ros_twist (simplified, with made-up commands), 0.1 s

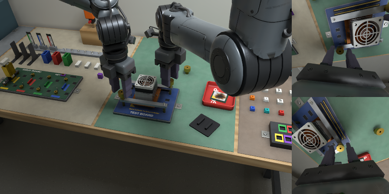R 321 -66 78, 0 0 -100, 94 -35 0, 38. L 232 68 78, 0 0 -100, -36 -93 0, 38. Base. Camera -335 -205 608, 70 24 -67, 28 -96 -6

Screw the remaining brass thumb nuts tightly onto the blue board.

right_twist: {linear: {x: 0.023, y: -0.022, z: 0.036}, angular: {x: 0.00, y: 0.00, z: 1.75}}
right_gripper: {position: 0.038}
left_twist: {linear: {x: 0.035, y: 0.022, z: 0.062}, angular: {x: -0.01, y: -0.01, z: 1.67}}
left_gripper: {position: 0.038}
cmd_vel: {linear: {x: 0.000, y: 0.000}, angular: {z: 0.00}}
